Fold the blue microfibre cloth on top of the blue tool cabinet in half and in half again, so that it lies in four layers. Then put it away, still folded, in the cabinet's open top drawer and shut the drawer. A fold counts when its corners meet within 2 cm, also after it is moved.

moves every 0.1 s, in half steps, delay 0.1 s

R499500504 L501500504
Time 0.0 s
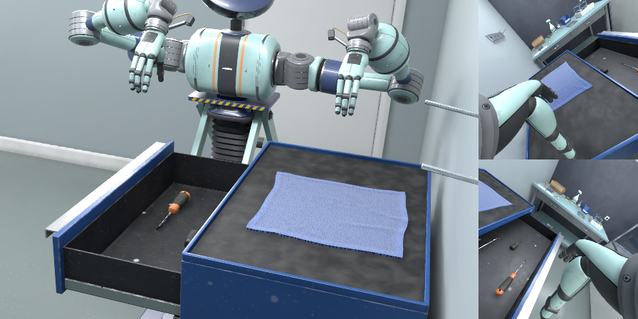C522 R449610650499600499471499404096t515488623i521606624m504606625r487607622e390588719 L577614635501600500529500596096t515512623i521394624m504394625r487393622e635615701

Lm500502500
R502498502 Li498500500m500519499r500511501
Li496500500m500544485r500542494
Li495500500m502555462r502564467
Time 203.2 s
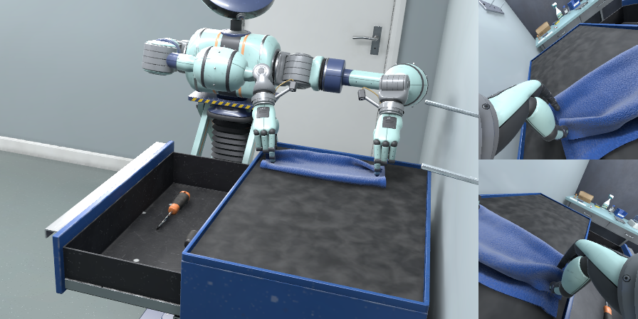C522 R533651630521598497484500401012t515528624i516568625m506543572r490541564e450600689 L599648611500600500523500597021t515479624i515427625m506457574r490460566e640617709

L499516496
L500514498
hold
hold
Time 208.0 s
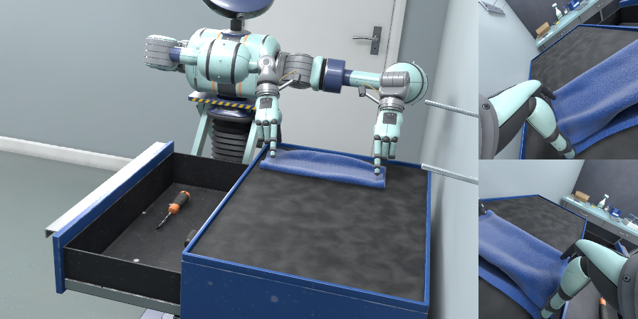C522 R534646636520598495480500402072t515487623i516606624m506543575r490540566e451597690 L600647616500600500523500597072t515512623i516394623m506457574r490460566e641618713

R500482520500496500500t500511501i500491501 L496480501t500487501i500515501
R498482520500496500500t500511500i500490501 L496480501498504500500t500489500i500512500
R499482518500496500500t500510500i500490500 L498480502t500489500i500511500
R499484516500496500500t500509500i500490500 L498482502500502502500t500489500i500510500
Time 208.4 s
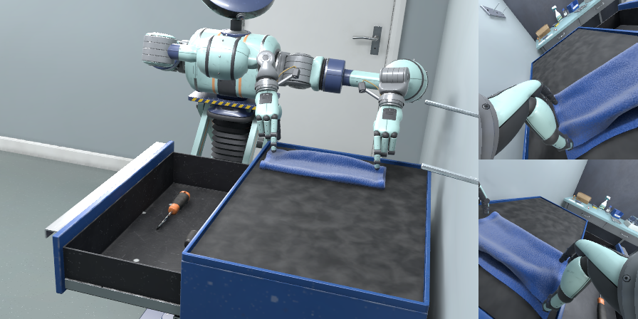C522 R534643639521598496483500401053t515501625i515594626m506543575r490540566e449594691 L599643616500600499525501597047t515497624i515412625m506457574r490460566e641617712

R502490513t500510500i500489500 Lt500489500i500511500
Rt500511500i500489500 Lt500489500i500510500
Rt500510500i500490500 Lt500490500i500505500
Rt500510500i500490500 Lt500502500i500501500
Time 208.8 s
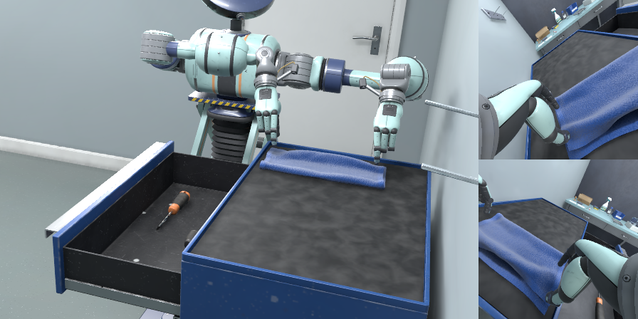C522 R534641641521598496484500401037t515511625i515582626m506543575r490540566e449593691 L599641615500600499525501597030t515485624i515424625m506457574r490460566e640617712

Rt500509500i500489500 Lt500497499i500506499r500500499
Rt500509500i500489500 Lt500501500i500501500r500499500
Rt501509500i500494500 Lt500496500i500501500r500500501
Rt500504500i500494500 Lt500494500i500505500r499500500
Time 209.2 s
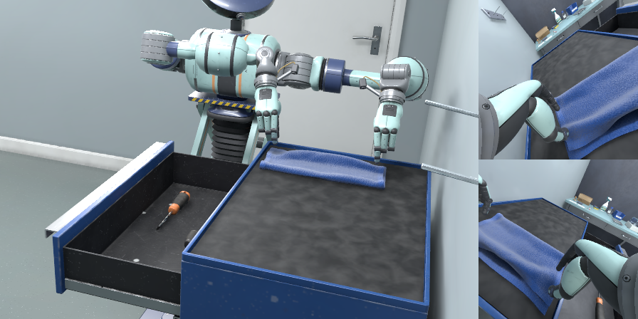C522 R534641641521598496484500401019t515523625i515569626m506543575r490540566e449593691 L599641615500600499525501597024t515481624i515429625m506457574r490460565e640617712

Rt500505500 Lt500499500i500501500r500501500
Rt500503499i500494499m500500499 Lt500498500i500502500
Rt501510497i501490497m500500497r500500498 Lt500501500i500497500
Rt500501500i500500499m500501500r500500499
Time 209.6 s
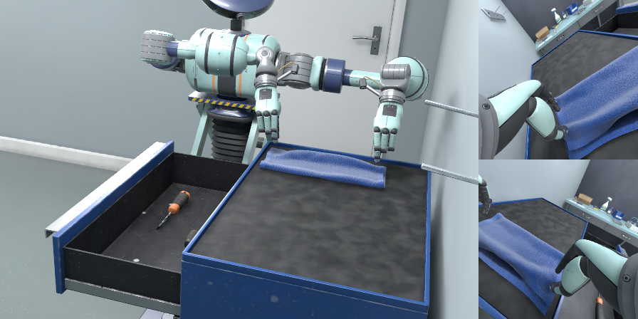C522 R534641641521598496484500401008t515530624i515562625m506543574r490540566e449593691 L599641615500600499525501597020t515479624i515430625m506457574r490460566e640617712

R501500504i500503501m500500501r500500501 L501500504500502500500r500499500
R502512511r500500501 L506510511500504498500
R503524519498500502500 L511522518500506498500
R505528519 L509530518502506500500
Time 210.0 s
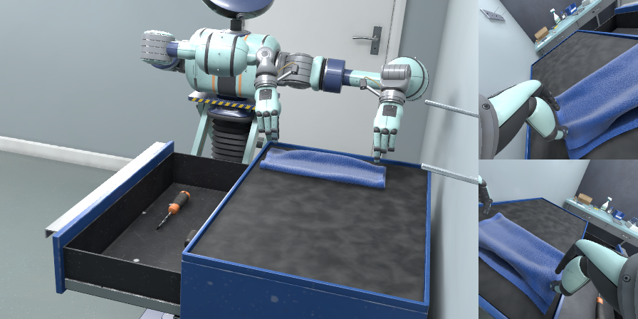C522 R534642641521598496484500401008t515530624i516563626m506543574r490540566e449594691 L599642616500600499527501596022t515479624i515427625m506457574r490460566e641618713

R504528513 L506532511
R503530507 L503530505500502500500
R500526502 L502528502
R499516504 L500516502
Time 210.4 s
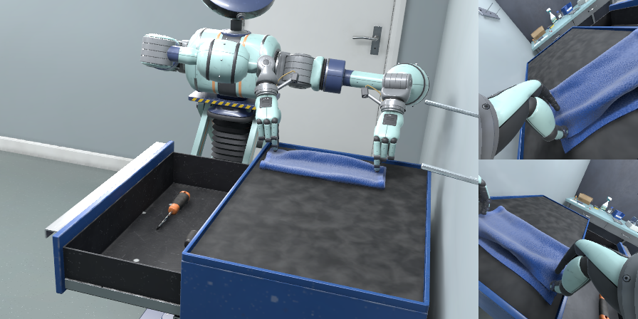C522 R535649644520598495484499401008t515530625i516563626m506543575r490540566e449596690 L601649618500600500529500596022t515479624i515427625m506457574r490459566e642619716

hold
Lt500499500
Ri499500500 Lt500494500i500504500m500500499r500500499
Rt500503500i500497500 Lt501490499i501509499m500500497r500500497
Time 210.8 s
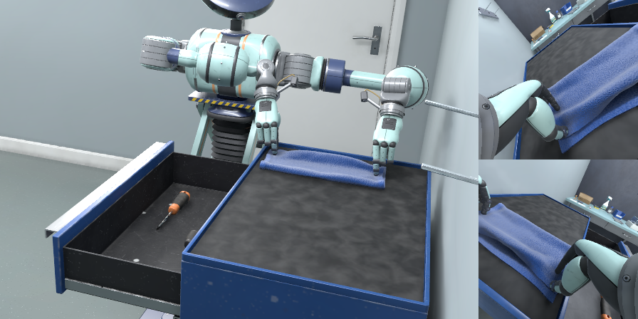C522 R535650644520598495484498401008t515530625i516563626m506543575r490540566e449597690 L601651618500600499530500596022t515479624i515427625m506457574r490459566e642620716

R501500504t499506500i500494500 Lt501490498i501510498
R503500509t500505499i501494499m500500499 Lt500494499i500506499m500500497r500500497
R502502511t500510497i501490497m500500497r500500497 Lt500499500i500501500m500500497r500500497
R503502509t501513496i502487495 Lt500502501i500498501m500500497
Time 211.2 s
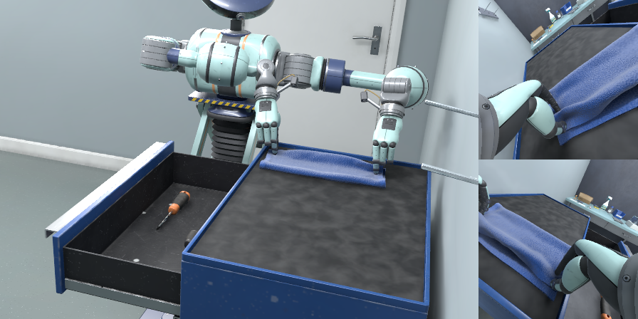C522 R535651644520598495484499401002t515534625i516559626m506543574r490540566e449597690 L601651618500600500530500596008t516469623i516436624m506457571r490459563e642620716

R501500506m500500497r500500497 Lm500499498r500499498
Rm500500497r500500497 Li499499501m500499500r500499500
Rm500500497 Lm500500502r500500501
Rm500500497r500500497 Lt499501500r500501502
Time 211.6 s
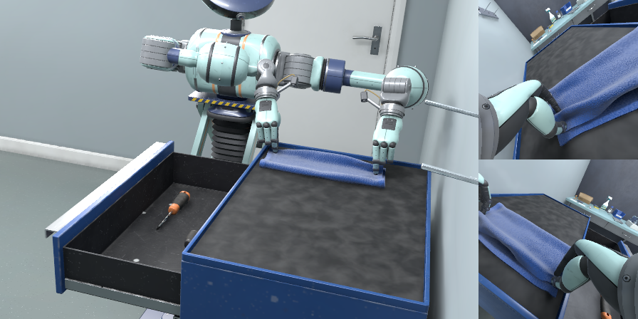C522 R535651645520598495484499401000t516539623i516555624m507544571r490540562e449597690 L601651618500600500530500596010t516470624i516435625m506456568r490459560e642620716

Rm500500497r500500497 Lm500500503r500501502
Rm500500497 Lr500500502
R500498502m500500497r500501497 Lm500500502r500500502
R501488504m500500497 Lt500501501
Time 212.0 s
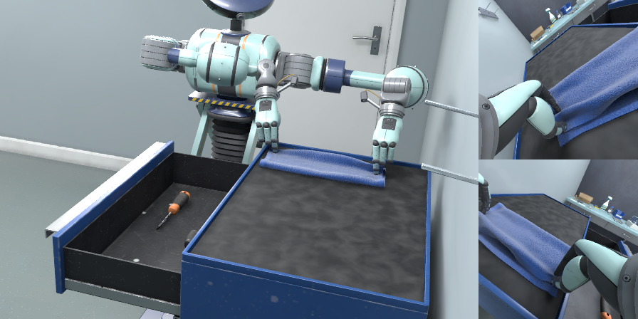C522 R535651645520598495484499401000t516539623i516555624m507544567r490540559e449597690 L601651618500600500530500596010t515471624i515435625m506457571r490460563e642620716

R501478506m500500497 Lm500500501
R501474508m500501498r500501499 Li500499500m500500501r500500501
R500474510
R501484508m500501499r500502499
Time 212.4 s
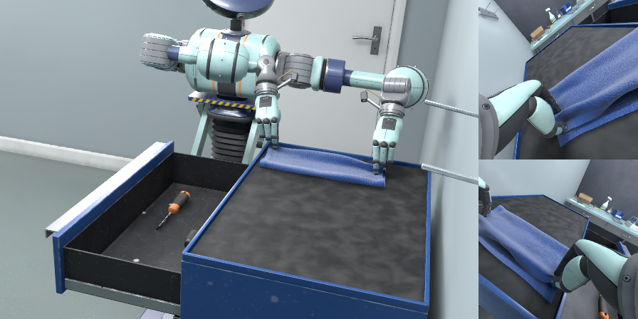C522 R535647646520598495484499401000t516539623i516555624m507544564r490541557e448595691 L601651618500600500530500596010t515471624i515435625m507457572r490460564e642620716

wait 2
Lm500500501
R499498504
R500502502
R499508496
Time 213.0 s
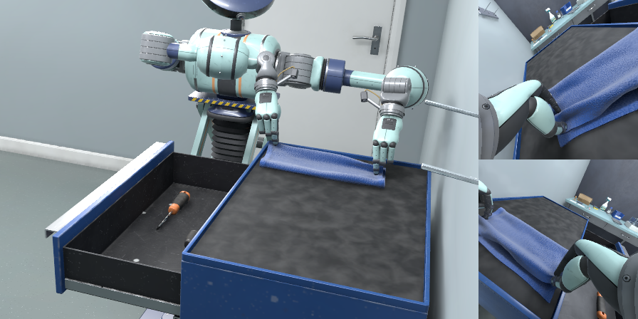C522 R535645647520598495484499401000t516539623i516555624m507545563r490543555e448594691 L601651618500600500530500596011t516471624i515434625m507457573r490460565e642620716

R497512491
R497514491
R498512498
R501508506
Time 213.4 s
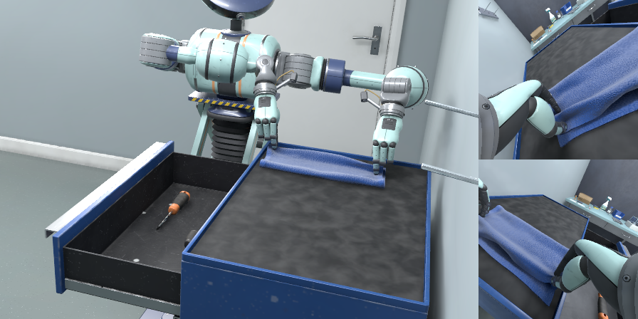C522 R534648645520598496484499401000t516539623i516555624m507545563r490543555e448596691 L601651618500600500530500596011t516471624i515434625m507457573r490460565e642620716

R502504513
R503502517
R503500517
hold
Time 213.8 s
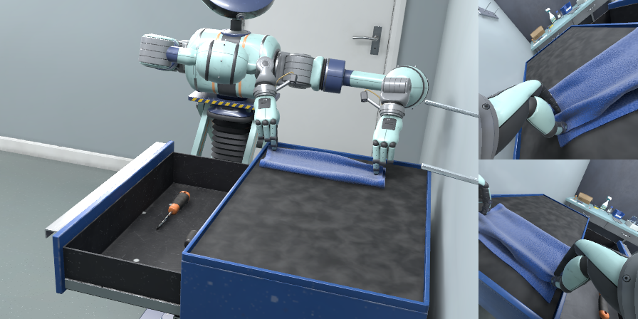C522 R534649647520598495484499401000t516539623i516555624m507545563r490543555e448596691 L601651618500600500530500596011t516471624i515434625m507457573r490460565e642620716

hold
R502500502
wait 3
L501500504t499510502i499491502
L503500507t499528502i499476502m500499501r500500501
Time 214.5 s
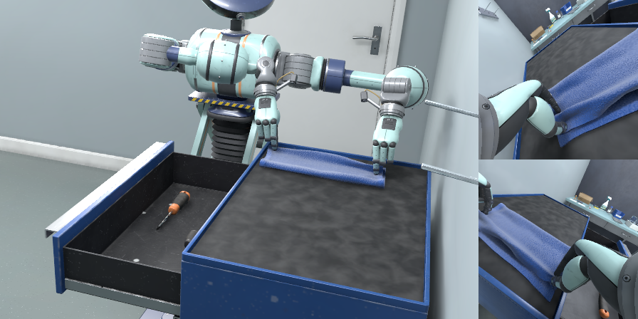C522 R534650647520598495484499401000t516539623i516555624m507545563r490543555e448596691 L601651618500600500530500596011t516471624i515434625m507457573r490460565e642620716

L503500509t500538499i500464499
L504502509t500535496i500469497
Lt501527493i501474493
L503500505t500509497i501484494
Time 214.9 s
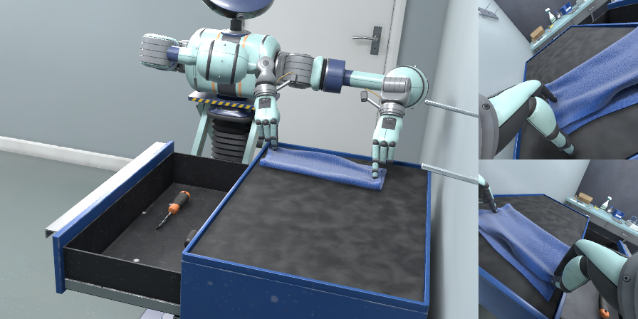C522 R535650647520598495484499401000t516539623i516555624m507545563r490543555e448596691 L601651619500600500530500596072t515512623i515395624m507456574r490460566e642620717

L503498507500502500500t500501500i501489495
L503498509t500496502
L503498509i500502501
Li499505502
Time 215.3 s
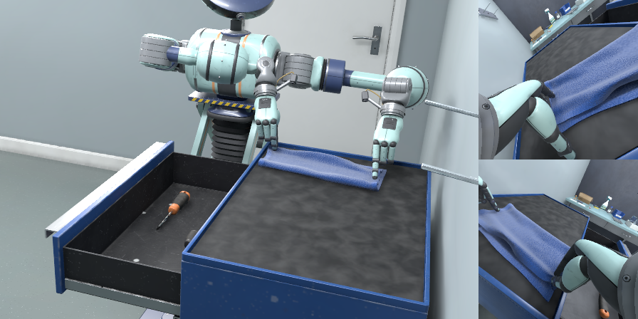C522 R534650647520598495484499401000t516539623i516555624m507545563r490543555e448596691 L601651620501600500530500595076t515513623i516388621m507456574r490460566e642620718

L501500506i499505502
L501500508
L503502509i500503501
L503500509t500493501i500504501
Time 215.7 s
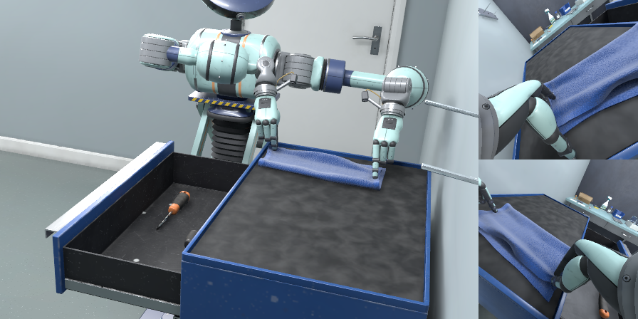C522 R534650647520598495484499401000t516539623i516555624m507545563r490543555e448596691 L602651621501600499530500595073t515512623i515392623m507456574r490460566e643621719

L503488507t500490501i500506502
L501472504t500488501i500509502
L502454502t500489501i500511502
L499446504t500489500i500511500
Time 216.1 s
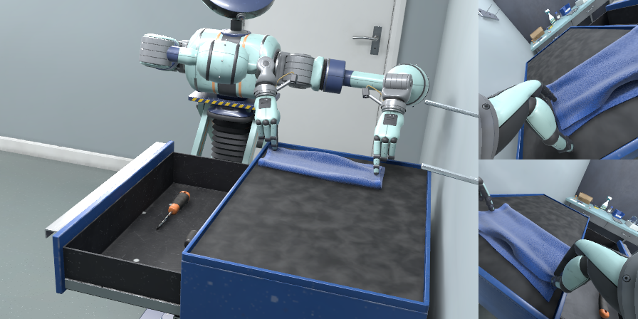C522 R535650647520598495484499401000t516539623i516555624m507545563r490543555e448596691 L602648622501600500530500595058t516501624i515401625m507456574r490460566e643621719

L499462504t500494500i500510500
L500484502t500495500i500509500
Li500504500
L502498502
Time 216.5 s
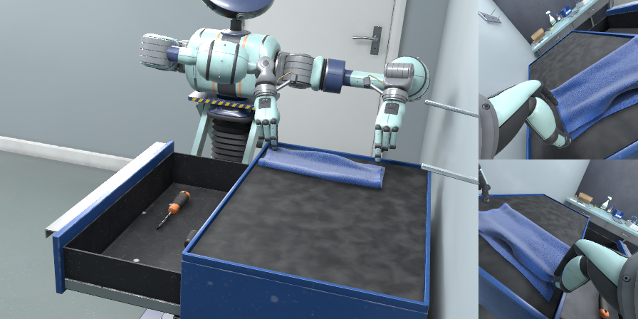C522 R534650647520598495484499401000t516539623i516555624m507545563r490543555e448596691 L602642622501600500530500595041t516492625i515414625m507456574r490460566e642619717

L502500502i500501500
L498504502500500502500t500497500i500504500
L496510499t500493500i500508500
L496514497t500490500i500510500
L497512495498498502500t500490500i500511500
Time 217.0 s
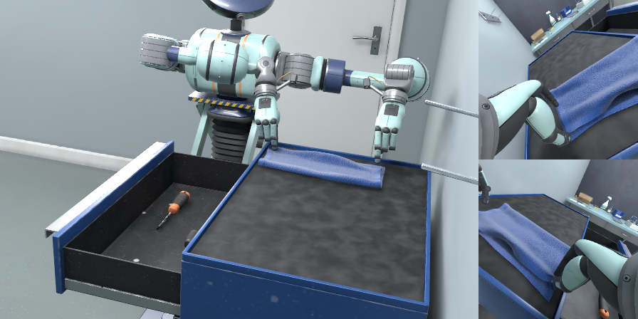C522 R534650647520598495484499401000t516539623i516555624m507545563r490543555e448596691 L601643621500600500530500595037t516489625i515418625m507456574r490460566e642620717

L498506500t500491500i500511500
Lt500491500i500511500
Lt500490500i500505500
L500498502t500496500i500505500
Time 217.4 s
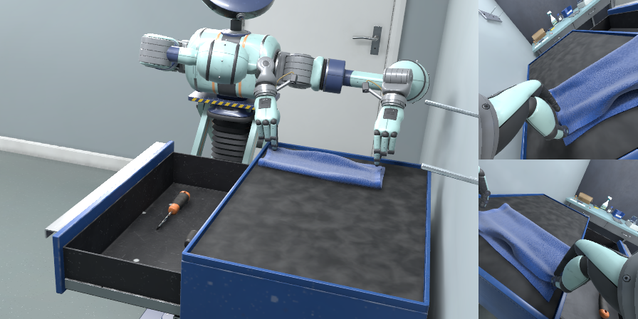C522 R534650647520598495484499401000t516539623i516555624m507545563r490543555e448596691 L601645621499600499530501596016t516476625i515433626m507456574r490460566e642620718

Lt500496500
Lt500497499i500505499
Lt500489497i501512497m500500498r500500498
Lt500499500i500501500m499500500r500500501
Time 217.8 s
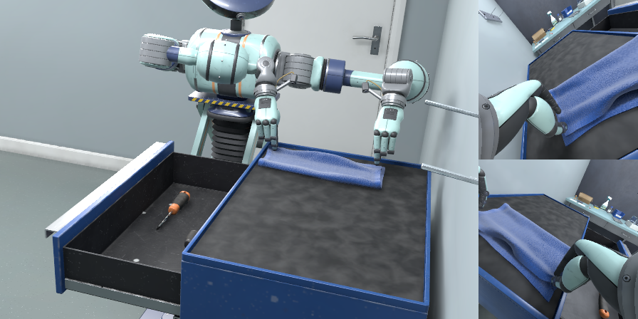C522 R534650647520598495484499401000t516539623i516555624m507545563r490543555e448596691 L601645620499600499530501596010t516471625i515436625m507456574r490460566e642620718

L502506502t499502501i499497501r500500501
L502516502
L501520504
L499518504
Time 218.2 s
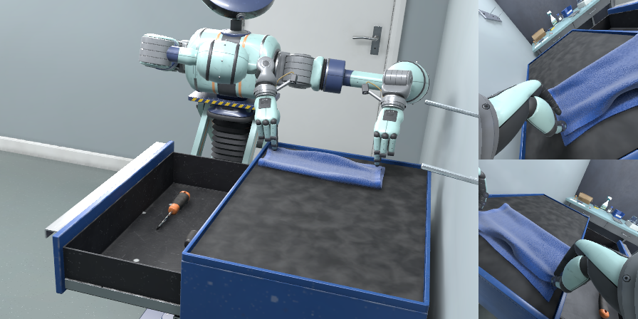C522 R534650647520598495484499401000t516539623i516555624m507545563r490543555e448596691 L601647620499600499530501596007t515469625i515438625m506456574r490460566e642620718

L500518502i500499500
L500518502
L501510504
L501504504
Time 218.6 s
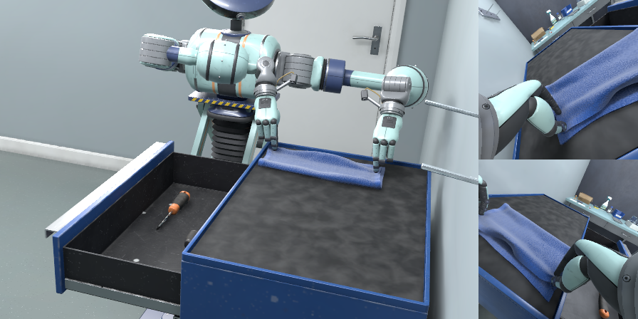C522 R534650647520598495484499401000t516539623i516555624m507545563r490543555e448596691 L601651620499600499530502596008t515470625i516438625m506456574r490460566e643620719

hold
Li499498500
hold
L501502504t500496500i500503500
L503502507i500502500
L504500509t501492498i501506498m500501498r500500498
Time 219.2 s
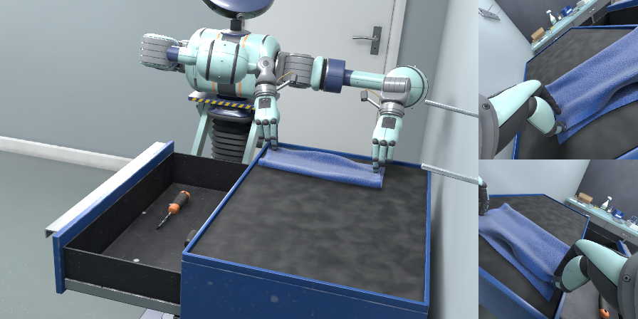C522 R534650647520598495484499401000t516539623i516555624m507545563r490543555e448596691 L601651621499600498530502596007t514469625i515438625m506456574r490460566e643620719

L504502511t502488497i502511497m501500497r500500497
Lt502489496i502511497
L503500507t501492497m500500497r500500497
Lt501493498m500500497r500500497
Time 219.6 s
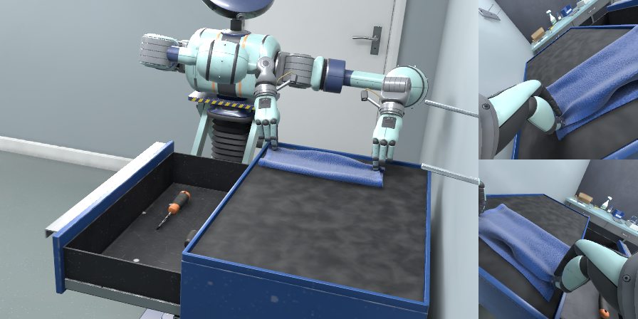C522 R534650647520598495484499401000t516539623i516555624m507545563r490543555e448596691 L601651622499600498530502596000t515461623i517444624m507456571r490459563e643621721

Lm500500497
Lm500500497r500500497
Lt501492498i501507498m500500497
Lm500500497r500499497
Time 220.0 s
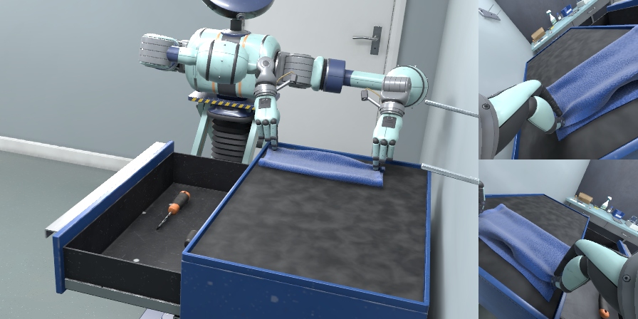C522 R534650647520598495484499401000t516539623i516555624m507545563r490543555e448596691 L601651622499600498530502596000t515461623i517444624m507456568r490459560e643621721

L502494502m500500497r500499497
L502486502t501492497i501508497m500500497
L500478502t501491497m500499498r500499498
L498472502m500499498
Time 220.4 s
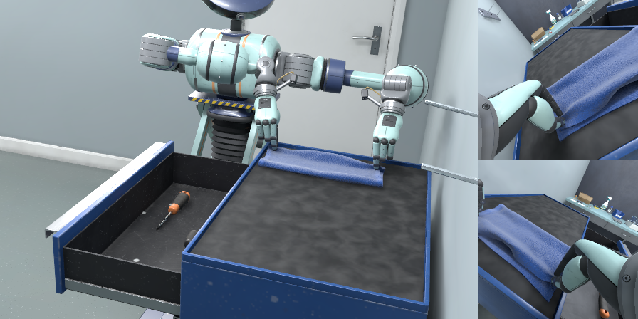C522 R534650647520598495484499401000t516539623i516555624m507545563r490543555e448596691 L601650622499600499530501596000t515461623i517444624m507456564r490458557e643621720

L496470499r500499499
L496472499
L498480500
L500488500
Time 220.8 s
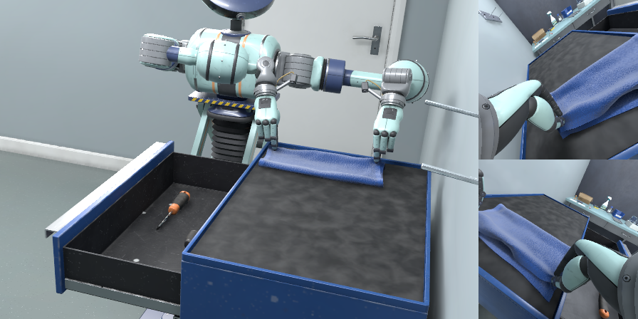C522 R534650647520598495484499401000t516539623i516555624m507545563r490543555e448596691 L601645622499600499529501596000t515461623i516444624m507455563r490457555e642620718

hold
hold
hold
L500508500
L499516494
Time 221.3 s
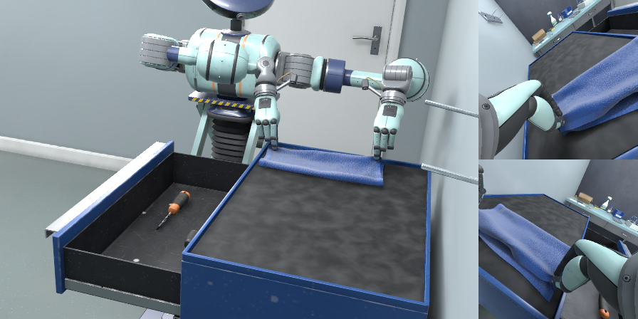C522 R534650647520598495484499401000t516539623i516555624m507545563r490543555e448596691 L601643621499600499530502596000t515461623i516444624m507455562r490457555e642619718

L497520491
L497518491
L497516491
L499514494
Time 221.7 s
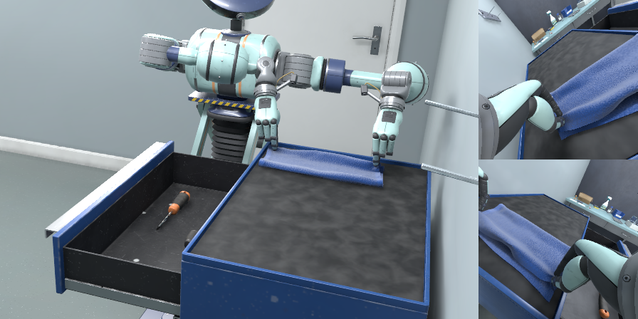C522 R534650647520598495484499401000t516539623i516555624m507545563r490543555e448596691 L600648619499600499530501596000t515461623i516444624m507455562r490457555e642619717

L502510502
L504506511
L505502519
L506500523
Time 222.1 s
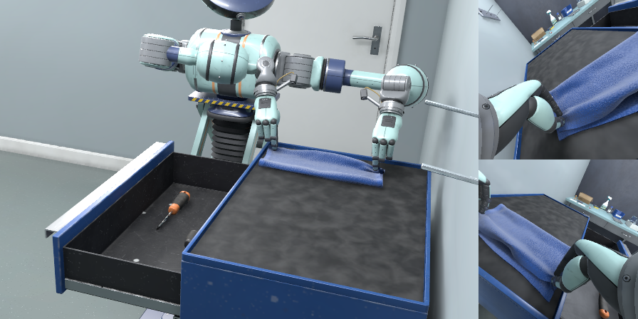C522 R534650647520598495484499401000t516539623i516555624m507545563r490543555e448596691 L600650619499600499530502596000t515461623i516444624m507455562r490457555e642619717

L508500524
Rt500507497i501491497 L508500522t501492497
Rt500503498i501495498m500500502r500499502 L505500515t501496498i501505498m500500502r500501502
Rt499496500i500503500m500499504r500497506 Lt500503500i500498500m500502507r500502506
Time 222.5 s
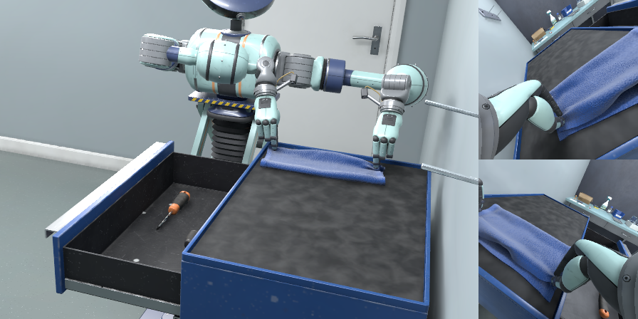C522 R534650647520598495484499401000t516539623i516555625m507545563r490543555e448596691 L601650623499600498529502596000t515461623i516444624m507455562r490457555e643621721

Rt499491501i499509501m500497508r500499507 Lt500508501i499493501m500501510r500504507
Rt499491501i499510501m499499509r500498508 Lt499509501i498492501m500501508r500502507
Ri499507501 Li499493501m500500505r500500506
Li499495501
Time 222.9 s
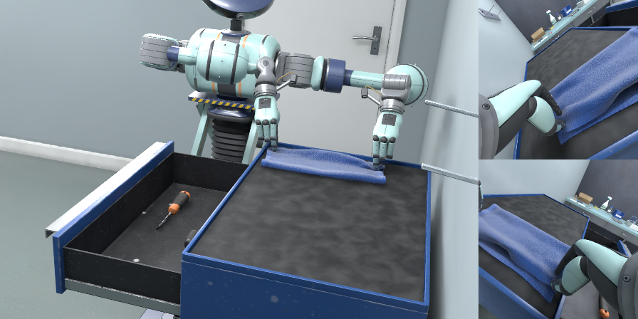C522 R534650647520598495484499401006t515532624i516562625m507543570r490541563e448596691 L601650624499600499530501596004t515467624i516439625m507456572r490461563e643621722

Ri499500500m500500502r500500501 Lt500501500i499496501r500499502
hold
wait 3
R502496502 L500498502
R500488500 L500490500i500499500
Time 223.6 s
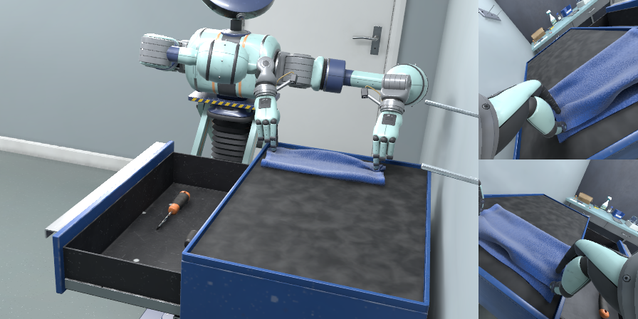C522 R534650647520598495484499401010t515529624i515565625m506543574r490540566e448596691 L601650624499600499530502596009t515470624i515435626m507457574r490460566e643621722

R498478498i500498500 L500480498t500499500i500502500
R499472496t500501500 L498474498t501498500i501504499
R499470496t500505499i501494498m500500499r500500499 L496470497t501494499i501508498m500500499r500500498
R499472496t500502501i500499500m500501500r500500501 L498470498t500500501i500502500m499500501r500500499
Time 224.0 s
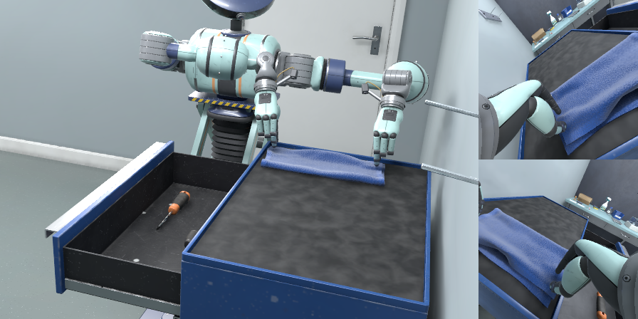C522 R534645646520598495484499401009t515529624i515563625m506543574r490540566e448594691 L601646623499600499530502596007t515469624i515438625m507457574r490460566e643620720

R499474494t500501500i500497500r499500500 L500472498t499500500
R501482496t501504499i501495499m500500498r500500498 L500482500t500496499i500504499m500500499
Rt500501500i500499500m500499500r501500500 Lt500499500i500499500m500499500r500500501
Rt500499501i500503501m500500501r500500501 Lt500501500m500500501
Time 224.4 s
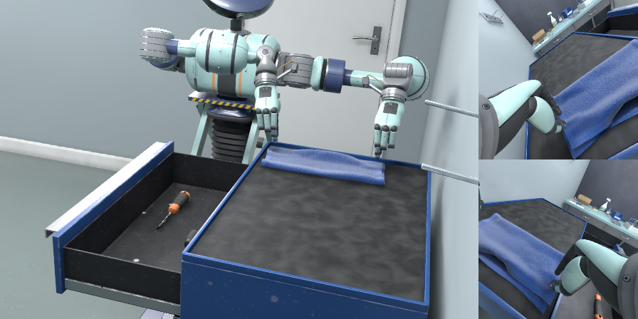C522 R534641645520598495484499401003t516533623i516558624m506544573r490540565e448592692 L601642622499600499529501596002t515466624i516442625m506457573r490460565e642619718

Ri499505501m500500501 Lm500500501
R499500504i500502500 L501500504
R502510511 L504508513
R503520515 L506516523
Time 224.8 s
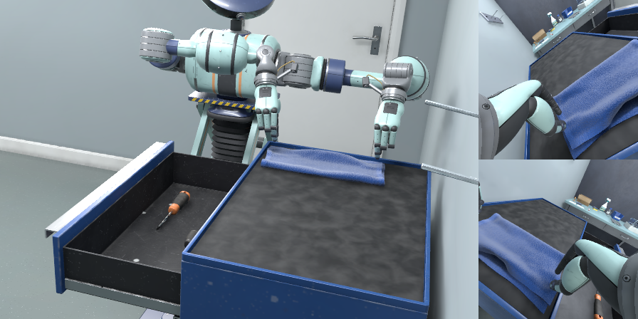C522 R534641645520598495484499401006t515531625i516561625m506544574r490540566e448592692 L601642622499600499530502596005t515468624i516439625m506456575r490460566e642619718

R505524517502500500500 L507520528
R503524515 L508520526
R503522509 L505522519
R501520504 L502522511
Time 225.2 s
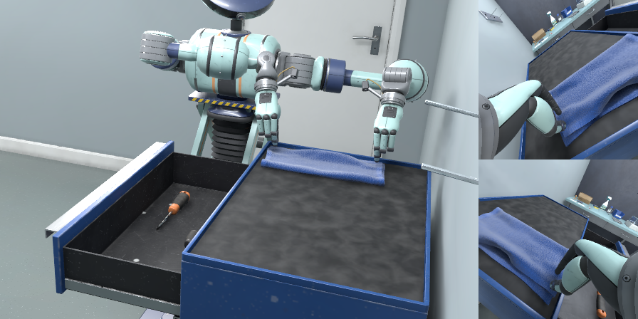C522 R535647647520598496484499401006t515531625i516561625m506544574r490540566e448594691 L602646627499600498529502596006t515468624i516439625m506456575r490460566e644621724

R501520504 L501520504
R501518504 L502518502e494502479
hold
L502502502
